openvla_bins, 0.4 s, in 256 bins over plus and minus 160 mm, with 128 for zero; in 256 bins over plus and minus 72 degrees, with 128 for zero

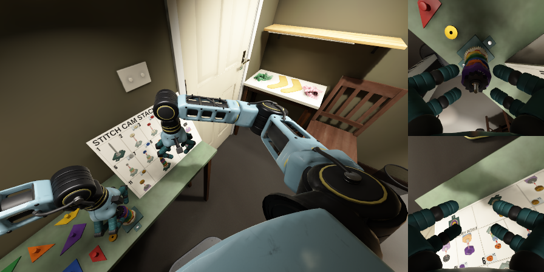R -104 66 535, 0 68 74, -92 29 -27, 40, tips 19 -28 112, 19 28 112, -19 28 112, -19 -28 112. L -283 258 459, 0 68 74, -15 -73 67, 39, tips 19 28 112, 19 -28 112, -19 -28 112, -19 28 112. Base. Camera 612, 0 -68 -74

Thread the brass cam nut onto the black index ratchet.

128 128 128 128 128 128 91 128 128 128 128 128 128 128 128 128 128 128 128 114 125 96 128 119 118 90 128 128 128 128 128 128 128 128 128 128 128 128 128 128 128
